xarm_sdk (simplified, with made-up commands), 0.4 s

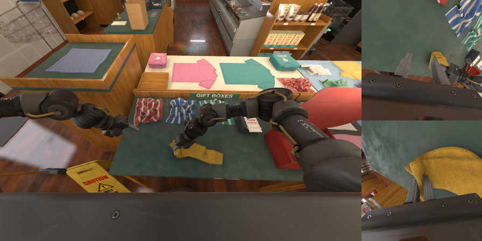R 391 27 852, -18 51 -84, 28 -80 -54, 10. L 431 243 971, 17 -47 -87, 30 -81 50, 45. Base. Head 0 54. Camera 123 0 1502, 58 0 -81, 0 -100 0
right.set_servo_cartesian([390.6, 26.5, 851.8, -147.5, 0.0, 19.3])
right.set_gripper_position(76)
left.set_servo_cartesian([430.7, 242.6, 970.9, 150.1, -0.1, 20.2])
left.set_gripper_position(349)
base.move(0.0, 0.0, 0.0)
head.move(0.0, 54.4)

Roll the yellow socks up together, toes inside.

right.set_servo_cartesian([397.1, 11.3, 842.9, -132.5, 0.1, 17.6])
right.set_gripper_position(71)
head.move(-0.1, 54.4)
